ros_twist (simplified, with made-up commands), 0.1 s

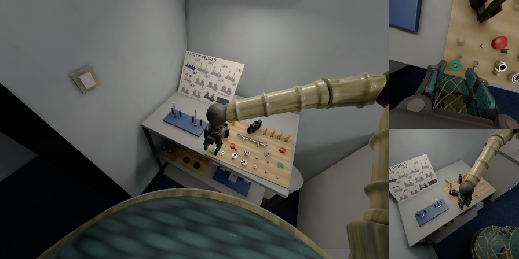R 538 31 64, 0 -1 -100, -27 -96 1, 44. Camera 125 19 683, 62 16 -76, 25 -97 0

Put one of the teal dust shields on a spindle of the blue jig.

twist: {linear: {x: 0.004, y: 0.005, z: -0.041}, angular: {x: 0.00, y: 0.00, z: 0.00}}
gripper: {position: 0.044}
